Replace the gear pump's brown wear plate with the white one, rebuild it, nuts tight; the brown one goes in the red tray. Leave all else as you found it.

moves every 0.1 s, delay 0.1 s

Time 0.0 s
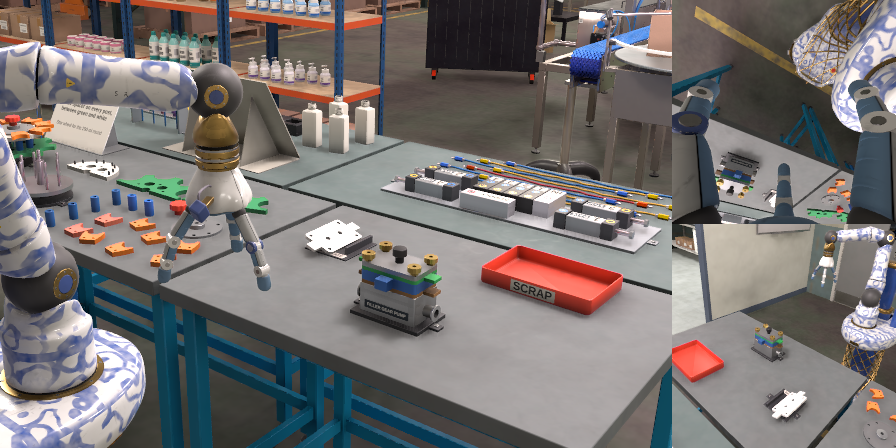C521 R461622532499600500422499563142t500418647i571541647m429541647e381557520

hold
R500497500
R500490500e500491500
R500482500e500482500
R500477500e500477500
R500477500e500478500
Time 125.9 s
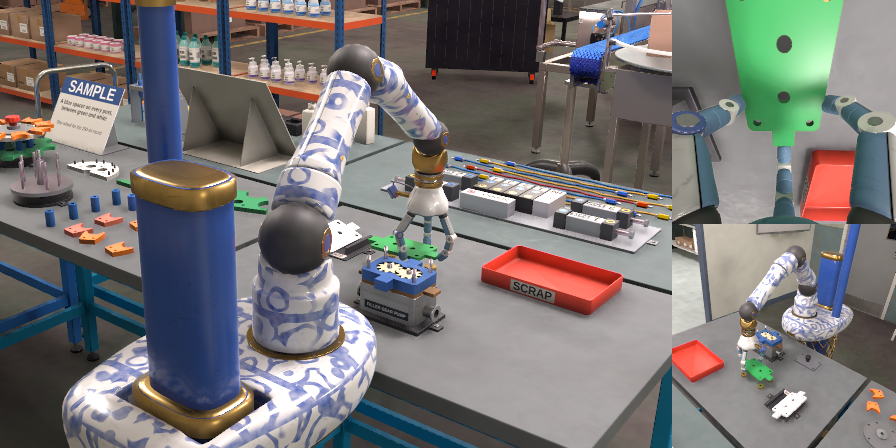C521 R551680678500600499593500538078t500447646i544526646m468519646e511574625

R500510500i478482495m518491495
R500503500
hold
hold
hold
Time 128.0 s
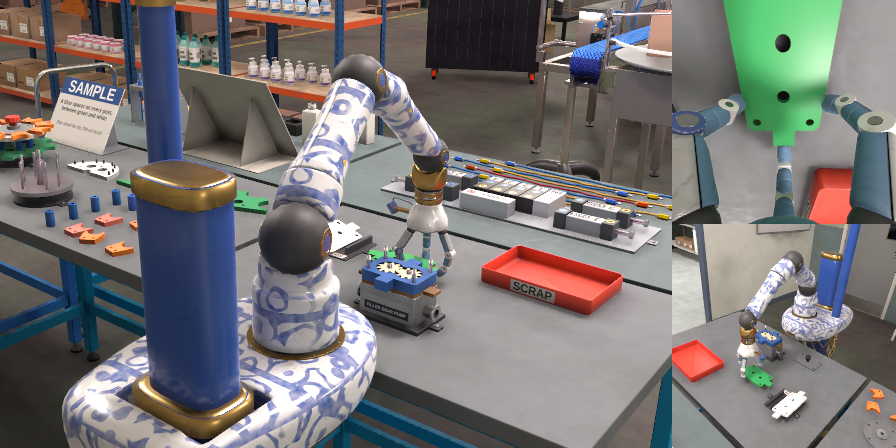C521 R551685678500600500593500538078t500447647i544525646m468519646e512576626

Rt500513499i484488498m511493497
Rt500504500i495496500m503498499
Rt500499500i501500500m499500500
Rt500499500i501501500m499501500
Rt500498500i501501500m499501500
Rt500498500i502501500m498501500
Rt500494500i505503500m492504500
Rt500490500i509505500m484509500
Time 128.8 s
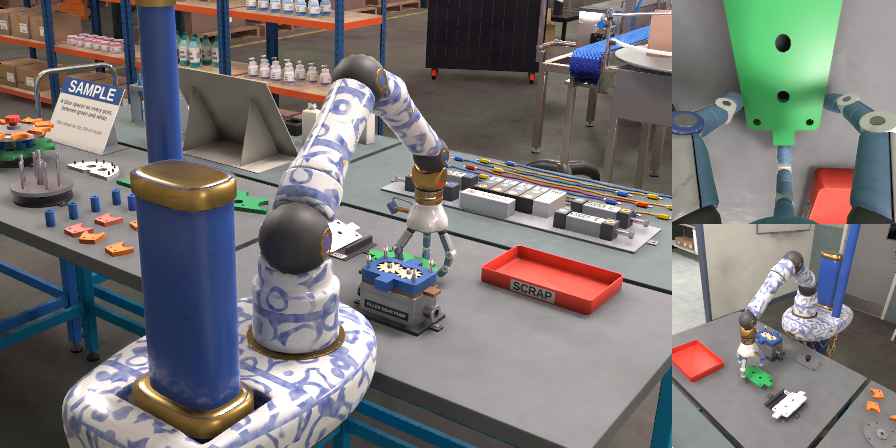C521 R551685678500600500593500538086t500443647i548528647m465521646e512576626

Rt500493500i506504500m483510501
Rt500498500i502501500
Rt500503500
hold
R500498500
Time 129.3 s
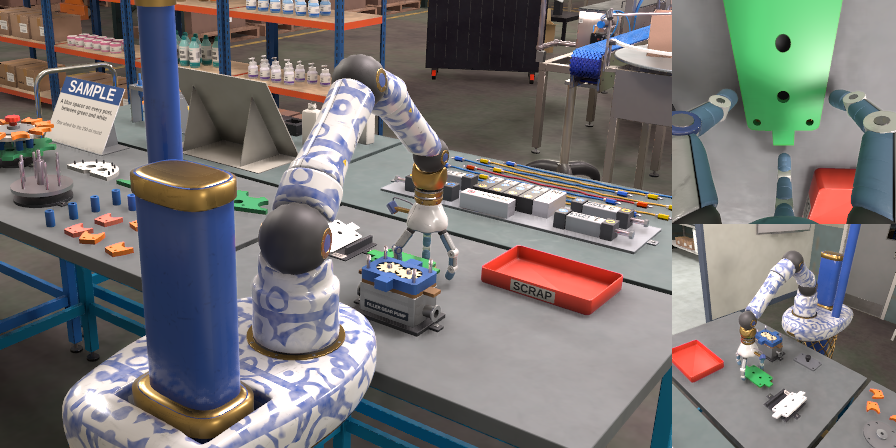C521 R551685678500600500593500538106t500438647i553531647m448530647e512576626

R500492500
R500484500t500497500i502501500m497501500
R500475499t500492500i507504500m492504500
R499466497t500491500i508505500m491505500
R498460492
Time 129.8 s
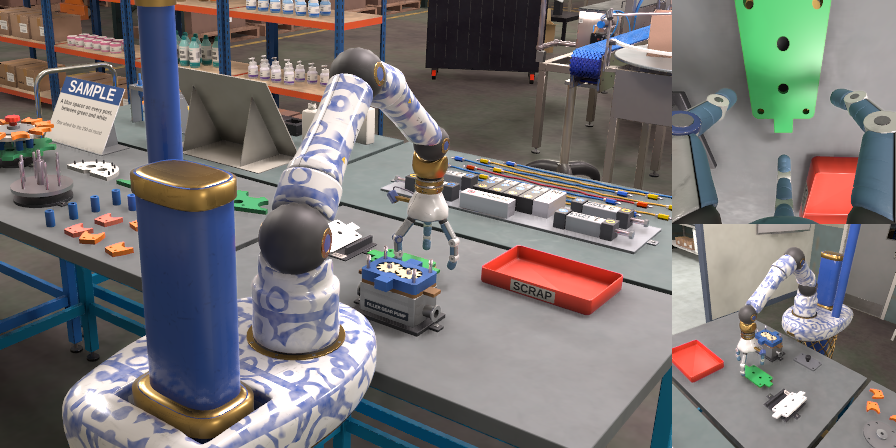C521 R551675678500600500593500538119t500432647i558533647m442534647e510570622

R496460489
R496470489
R496480490
R496483488
R494481481
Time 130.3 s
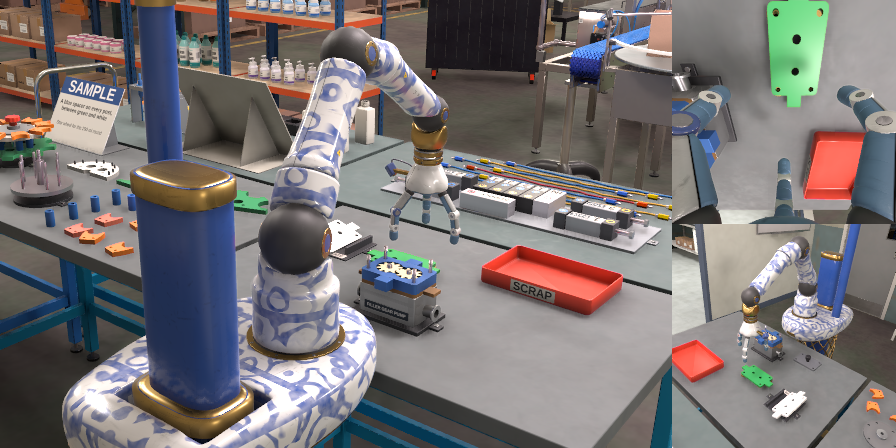C521 R549661672500600500593500538125t500429647i561535647m439535647e506561614

R490479469
R487478459
R484482452
R483489449
R482497448
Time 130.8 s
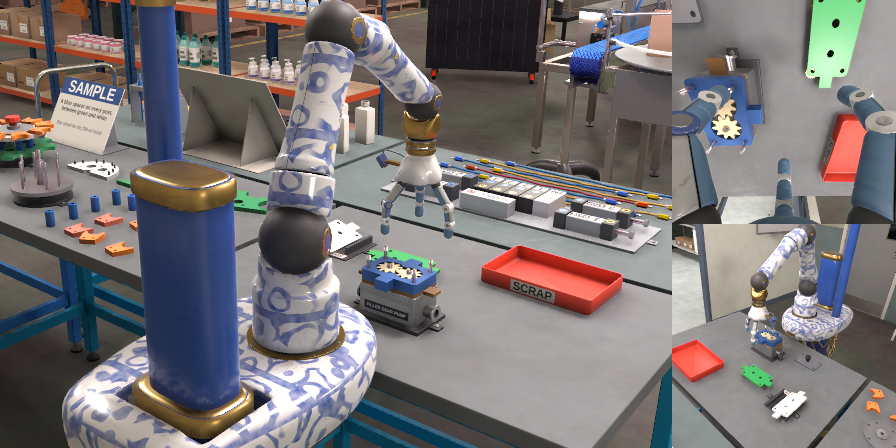C521 R542652651500600501593500538125t500429647i561535647m439535647e500547595

R484503451
R487508461
R491512473
R495514484
R497515491
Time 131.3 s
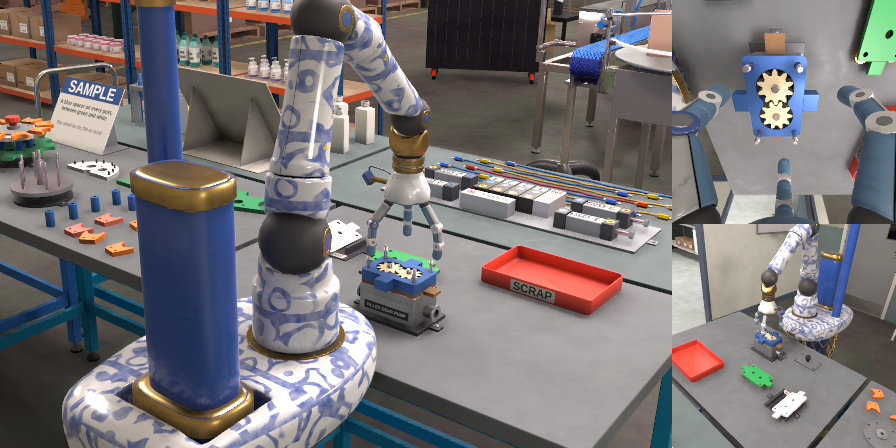C521 R535656633500600500593500538125t500429647i561535647m439535647e496543584

R498516494
R498515496
R500509498
R500503500
hold
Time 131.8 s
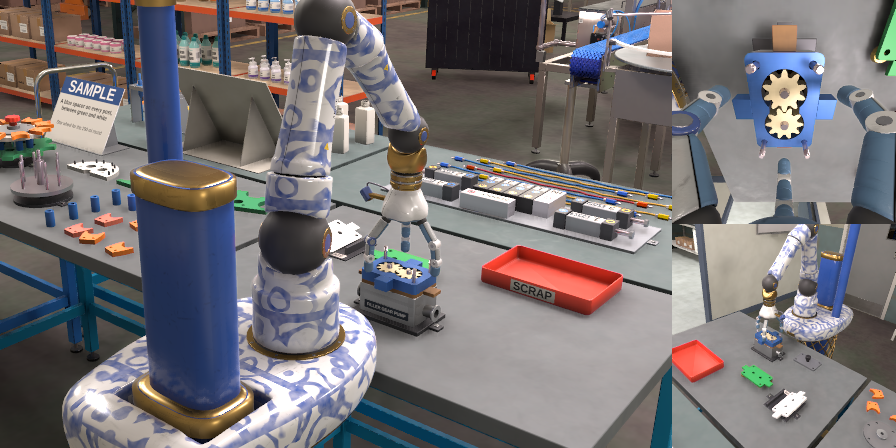C521 R535662631500600500593500538125t500429647i561535647m439535647e498543586

R500500500
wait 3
R500500500
hold
hold
R500506500
R500512500500500499500
R499515500
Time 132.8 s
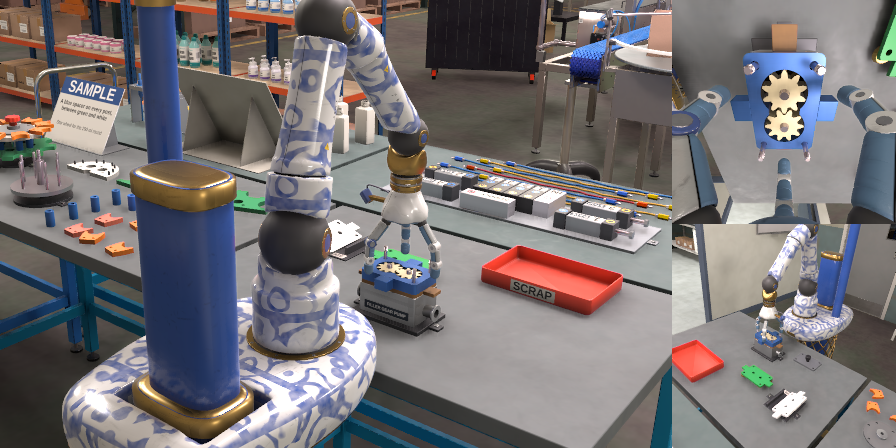C521 R535665631500600500593500538125t500429647i561535647m439535647e498544588

R499513500
R500508500
hold
R500500500
R500500500t500504500i498499500m501499500
Rt500506500i496498500m503498500
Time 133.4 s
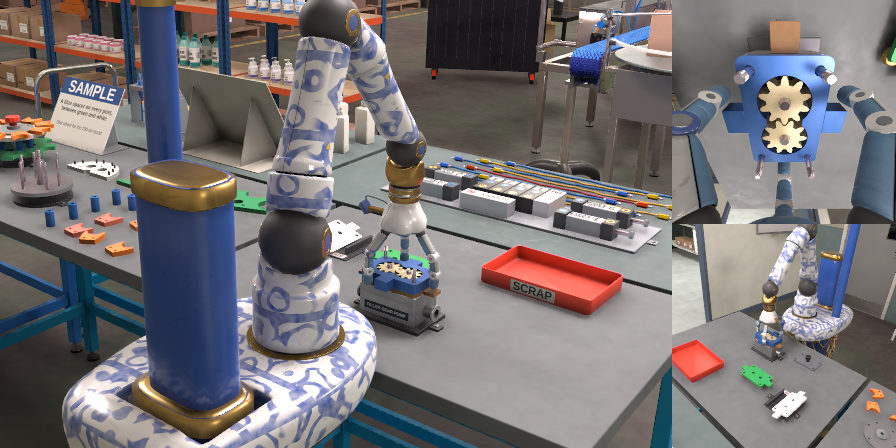C521 R534668631501600500593500538124t500430647i561535647m439535647e499545591

hold
Ri496497500m503498500
Ri496497500m503498500
Rt500501500i496497500m503498500
Rt500502500i496498500m503498500
Rt500503500i496498500m503498500
Rt500503500i496498500m503498500
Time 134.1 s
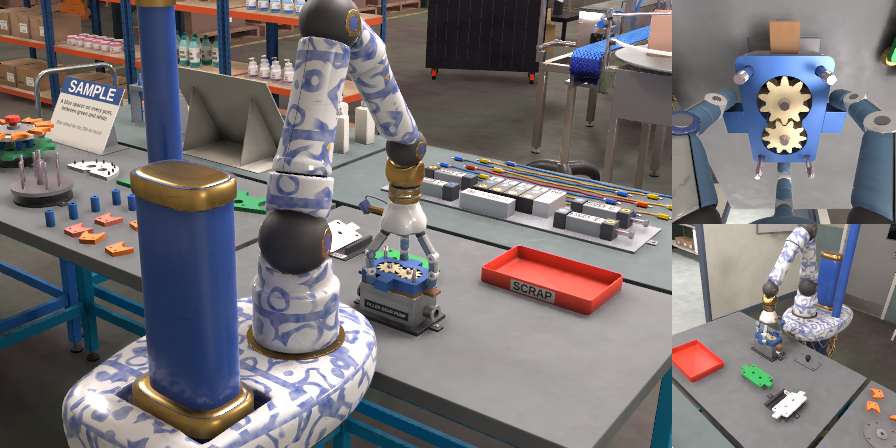C521 R535668631501600500593500538107t500438647i551530647m445531647e499545591

Rt500503500i496498500m503498500
Rt500503500i496498500m499501500
Rt500503500i496498500
Rt500503500i499500500
Rt500503500i501501500
Rt500503500i501501500
Rt500503500
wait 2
Rt500502500
Rt500503500i492496500m507496500
Rt500517499i475486497m525485499
Rt500530495i460477489m541476493
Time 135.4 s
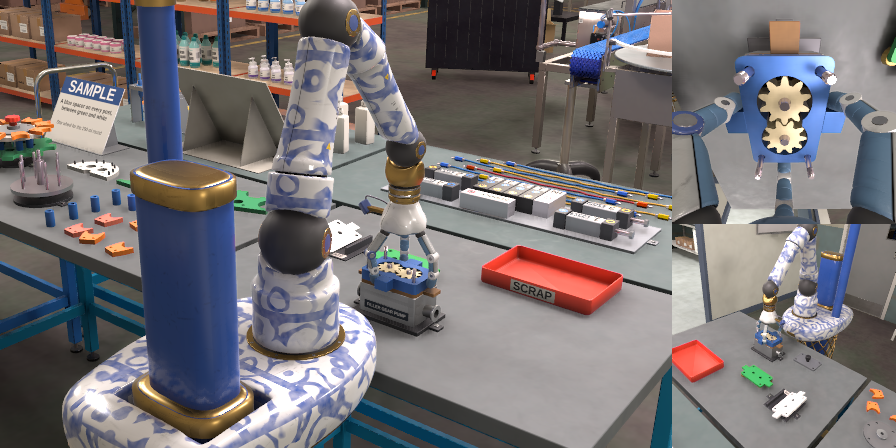C521 R534668631501600500593500538099t500445647i548527647m446532647e499545591

Rt500533493i458477486m546474490
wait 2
Rm545474489
hold
R500498500
R500493500
R500485500
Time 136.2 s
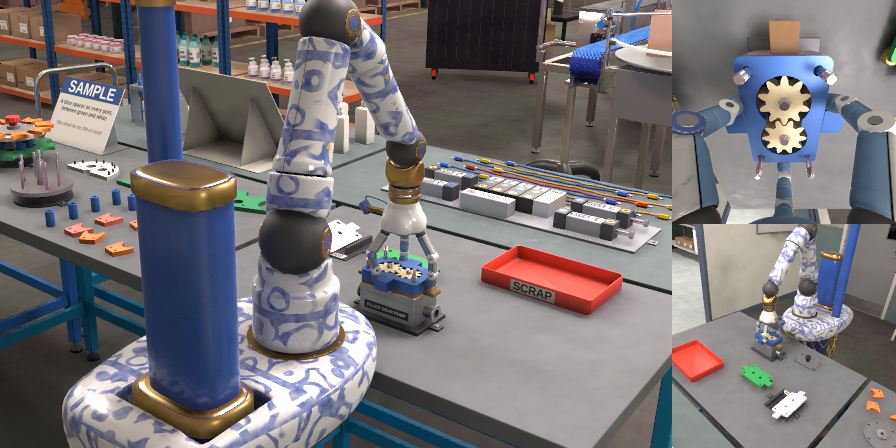C521 R535668631501600500593500538094t500448646i545525647m447530647e499545590

R500477500
R500472500
R500472500
R500474500
R502479500i458479486m544474489
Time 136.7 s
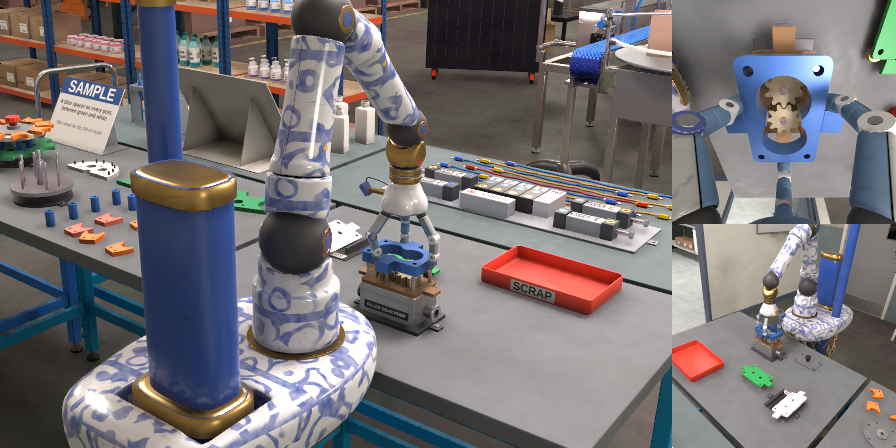C521 R535657631501600500593499538094t500448646i545525647m447530647e496542581

R506484499
R519488497
R534489495
R546493493
R552497491
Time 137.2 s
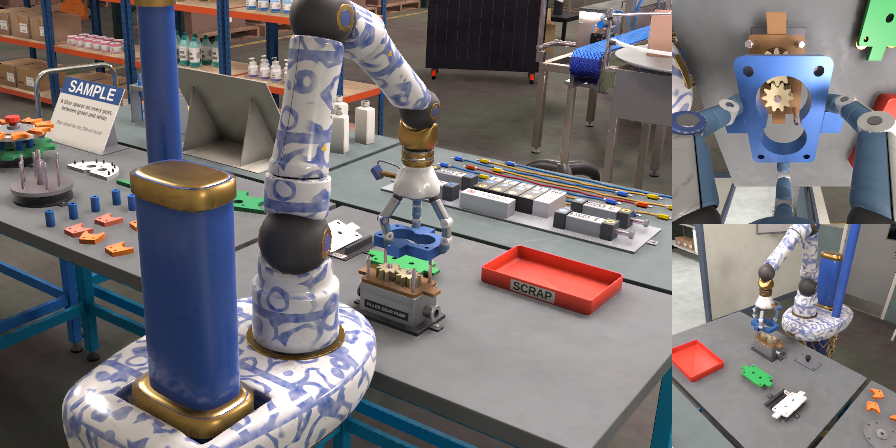C521 R545650629500600500593500538094t500448646i545525647m447530647e499542582

R555502490
R554505490
R548510492
R540513493
R528512495
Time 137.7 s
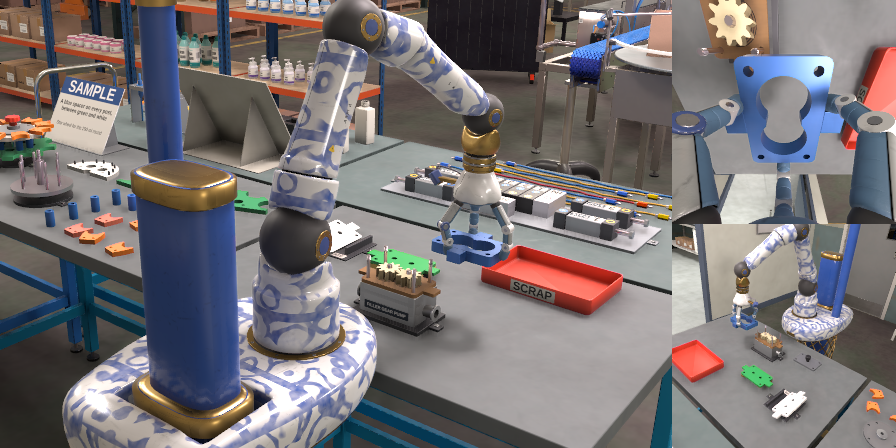C521 R571653625500600500593500538094t500448646i545525647m447530647e512549592

R517510497
R513513497
R516520497e515513513
R520532496
R519542496
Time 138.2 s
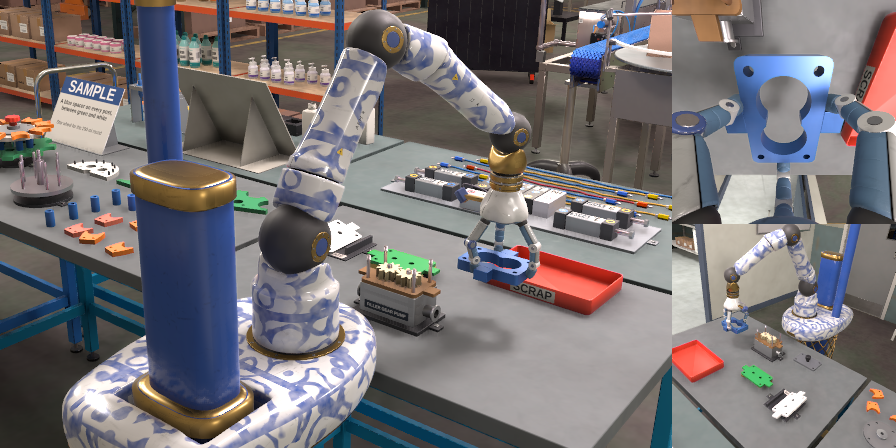C521 R582662623500600500593500538094t500448646i545525647m447530647e521556598

R514547497
R508545498
R504534499
R501521499
R500509499
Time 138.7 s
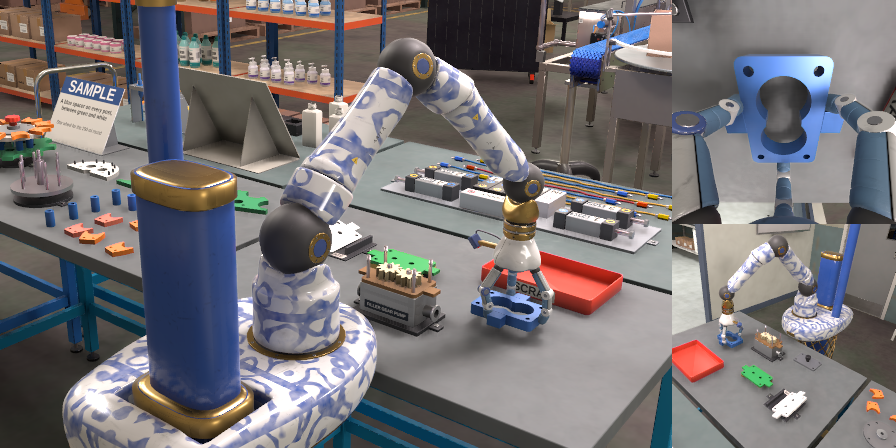C521 R588684622500600500593500538094t500448646i545525647m447530647e532566604

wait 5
R499498500
hold
hold
hold
hold
R500500500500500501500
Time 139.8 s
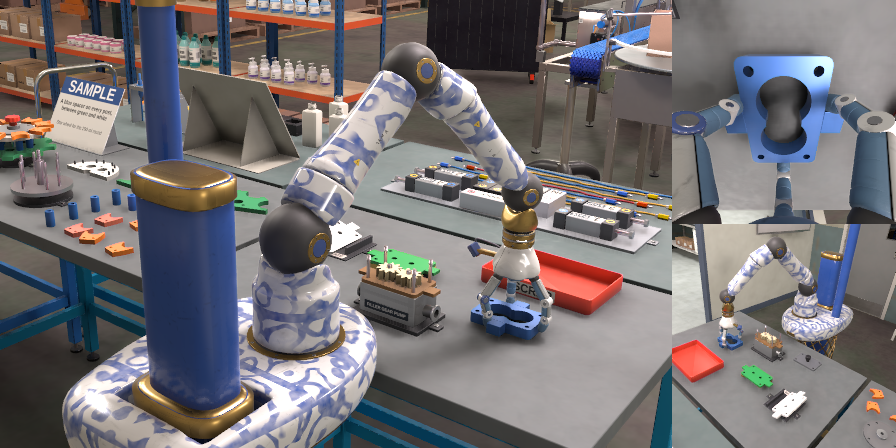C521 R587686622501600500593499538094t500448646i545525647m447530647e532567604

R500502500
R500502500
R499502500
R499502500i459480486m545474489
R500502500
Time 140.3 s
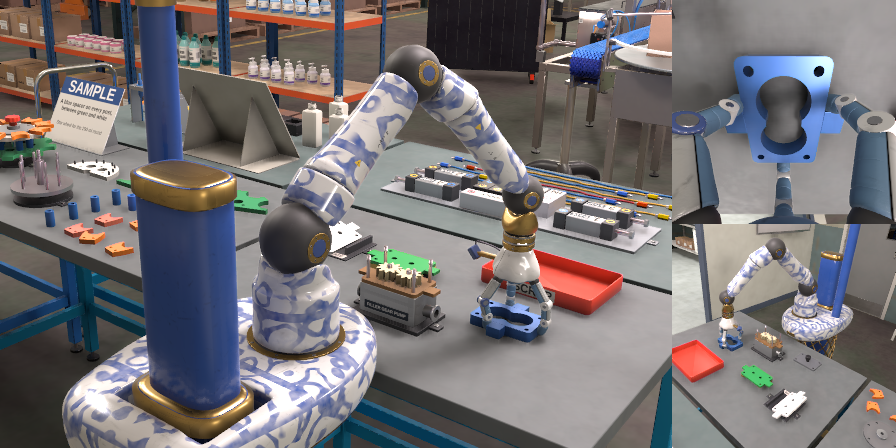C521 R587688622500600500593500538094t500448646i545526647m447530647e533568604

R500498500
hold
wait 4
R500500500t500516498i478489496m524486498
Rt500499500i500500501m500500501
Ri501500500m499500500
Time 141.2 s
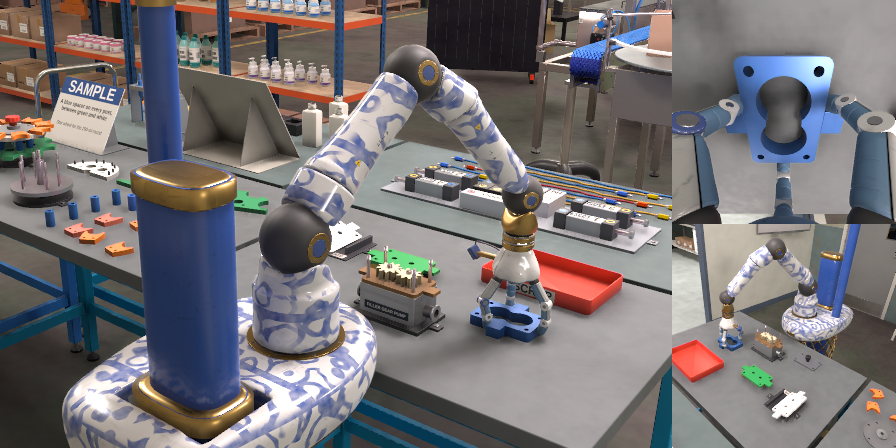C521 R587688622500600500593500538097t500446646i546526647m445531647e533568604

Rt500499500i501501500m499501500
Rt500499500i501501500m499501500
Rt500498500i502501500m499501500
Rt500489500i510506500m493504500
Rt500481499i517510499m489507500
Rt500485500i513508500
Rt500493500i506504500m496503500
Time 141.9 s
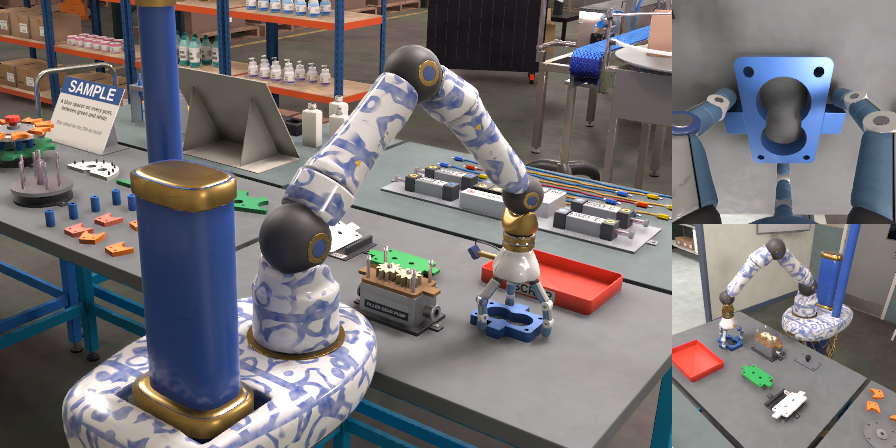C521 R587688622500600500593500538129t500429646i561535647m434538647e533568604

Rm501500500
Rt500502500m503498500
R500496500m504498500
R500490500m504498500
R500483500t500505500i496498499
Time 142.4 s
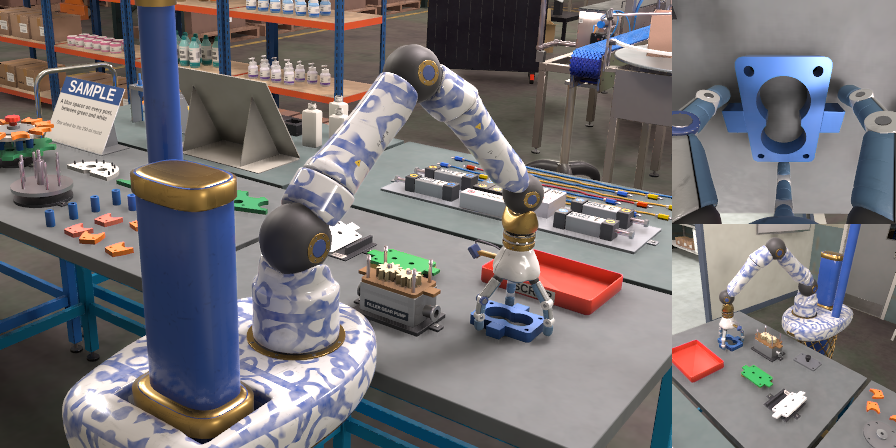C521 R587686622500600500593500538127t500430646i562536647m437536647e532567604

R499477500t500510500i491495499m506497499
R498469500t500510500i491495499m509495499
R495461500t500508500i490494500m509495500
R491460501t500505500i489493500m511494500
R488467502t500504500i489493500m511494500
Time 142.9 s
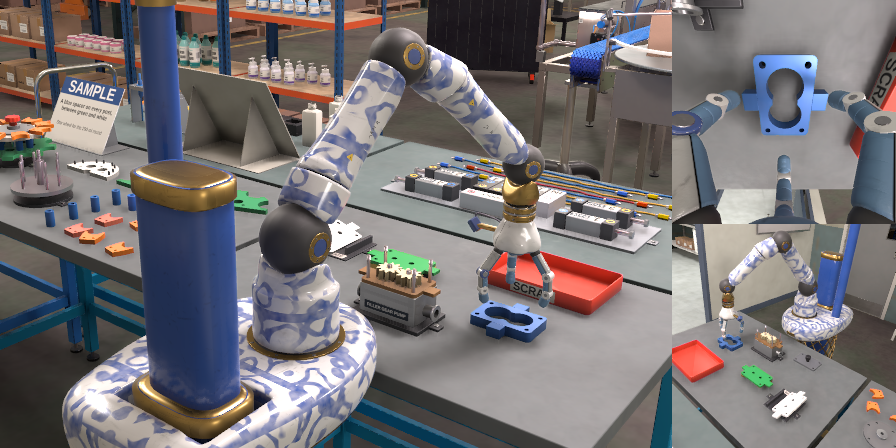C521 R585669622500600500593500538101t500441646i549528646m448530647e525558599

R488476502t500505500i489494500m510494500
R490484502t500506500i489494500m510494500
R488486502t500508500i495497500m511494500
R480482503t500508500i496498500m509495500
R469479504t500509500i497498500m504498500
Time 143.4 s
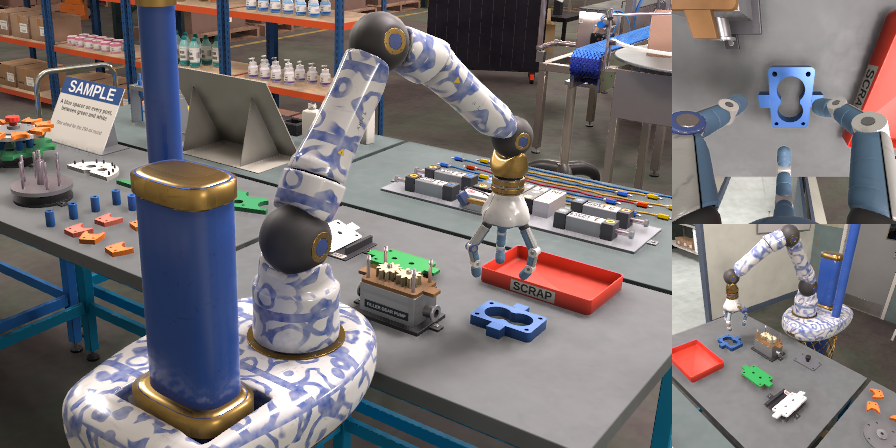C521 R578659623500600500593500538073t500451646i537521646m463521647e516552595

R458479505t500507500i499500500
R452484506t500508499i489493498m511494498
R449489507t500501500i498499500m502499500
R449496507t500501500m501499500
R450502506t500502501
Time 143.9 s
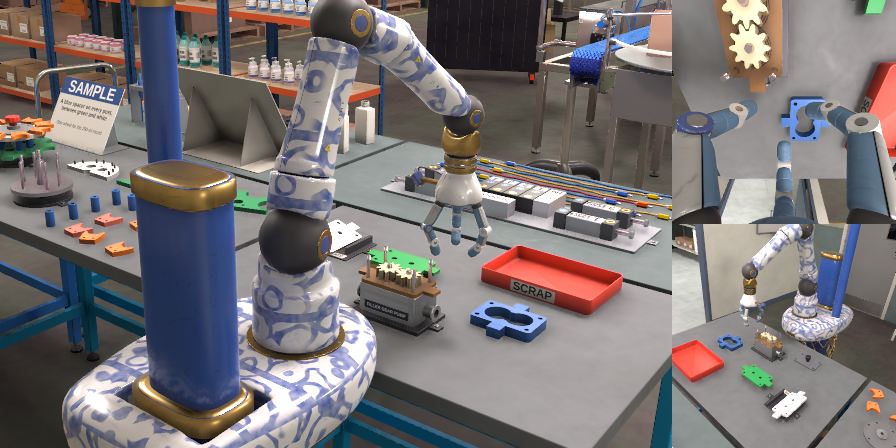C521 R553652627500600500593500538060t500458646i531518646m469518646e501544585

R459507505
R471510504m499501500
R482512503t500501500
R489513502
R493514501
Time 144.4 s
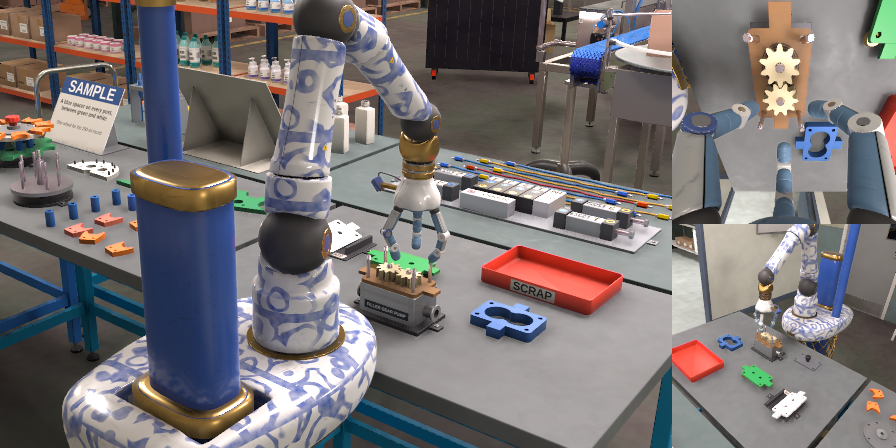C521 R539657629500600500593500538061t500461647i533519646m467519646e497543583

R495516500
R497513500
hold
hold
hold
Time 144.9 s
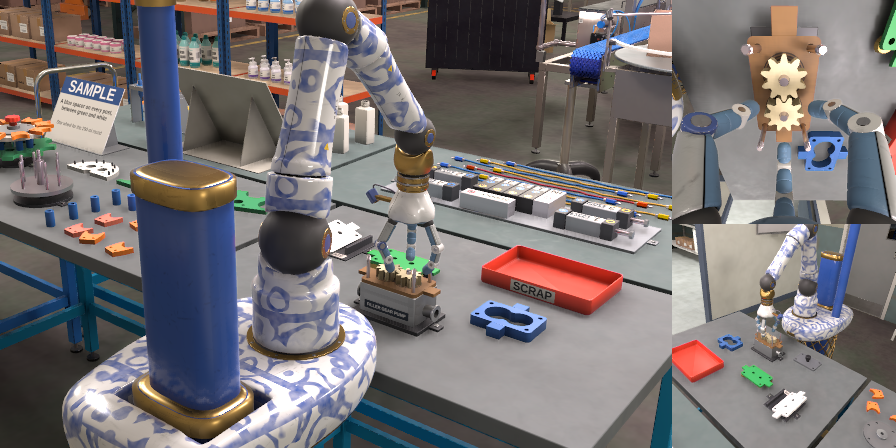C521 R538662629500600500593500538061t500461647i533519646m467519646e498544586

R500506500
R500512499
R500515499500500499500
R500513500
R500508500
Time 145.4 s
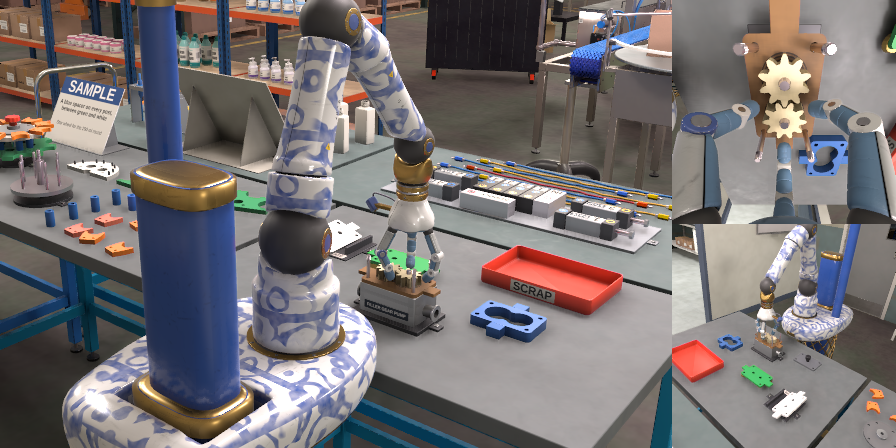C521 R538668629501600500593500538061t500461647i533519646m467519646e500545590

R500503500
hold
Rt500503500i498499500m502499500
Rt500505500i496498500m504497500
Rt500505500
Rt500505500i496498500m504498500
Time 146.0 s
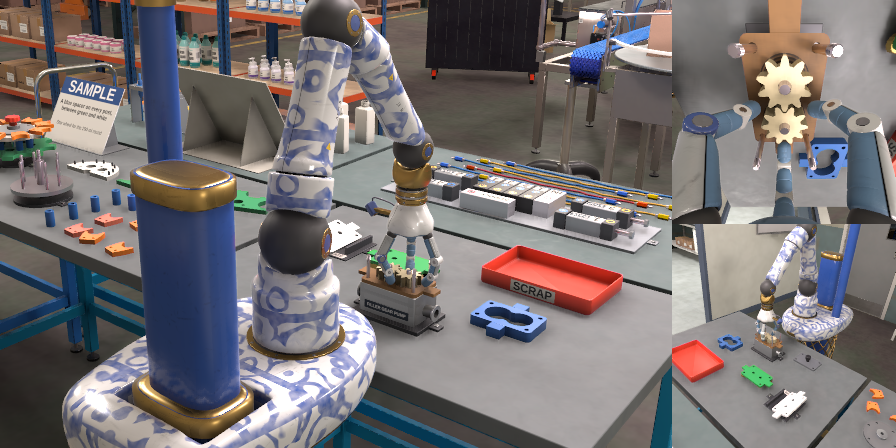C521 R538668629501600500593500538055t500465647i531518646m469518646e500545590

Rt500505500i496498500m504498500
Rt500505500i496498500m504498500
Rt500503500i496498500m504498500
Rt500500499i501500500m504498500
Rm504498500
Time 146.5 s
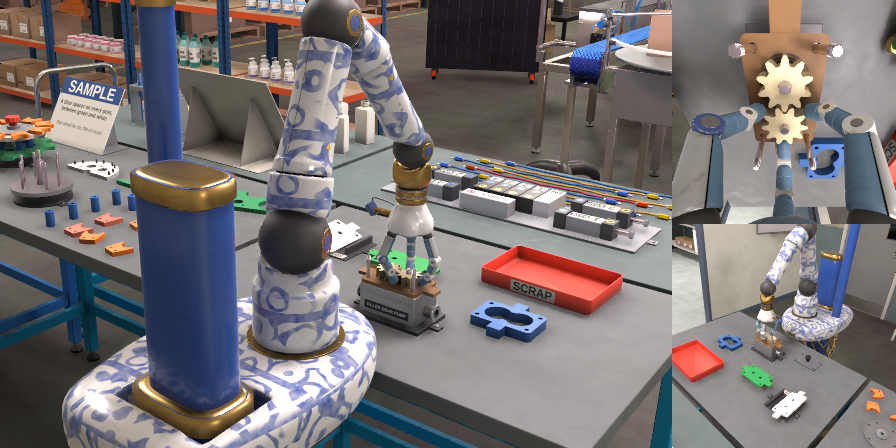C521 R538668629501600500593499538046t500469647i527517647m474515646e500545590

hold
Rt500503499i496497499m502499499
Rt500508498i490494497m508495497
Rt500513496i484490494m514492494
Rt500514496i483490493m515491493
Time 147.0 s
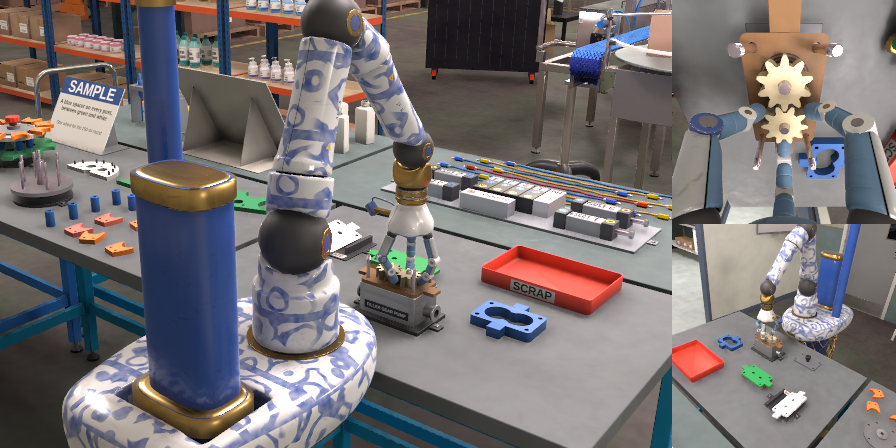C521 R538668629501600500593499538043t500470646i527516646m477513646e500545590

hold
Rt500510497i483488493m514495494
Rt500509497i484487493m514496494
hold
hold
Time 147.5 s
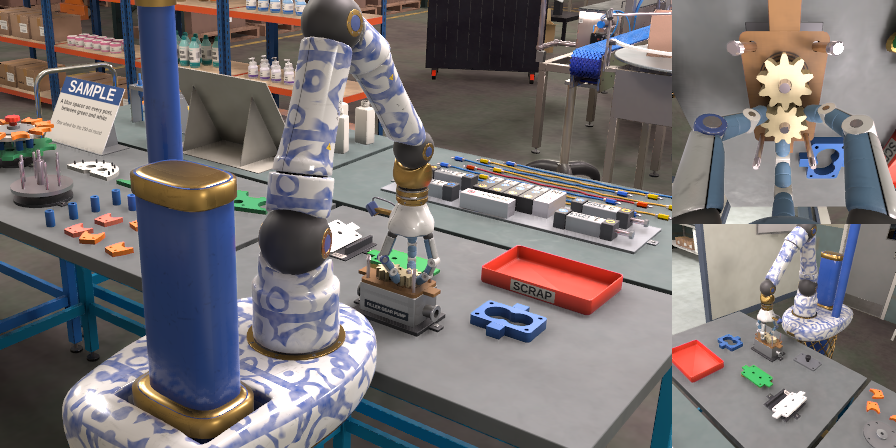C521 R538668628501600500593499538039t500473645i526518646m479511645e500545590

R499493501m515497495
R499485501
R499478501
R499476501
R499478502
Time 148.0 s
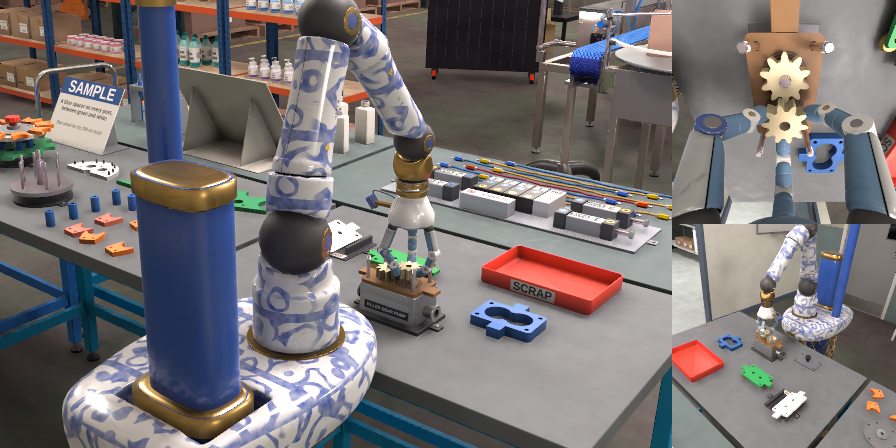C521 R538662629501600500593499538037t500473646i525517646m480512645e498543585

R498483504t500510496i488488494m510497495
R493484510
R487483518
R478486529i487489494m508496496
R472491540
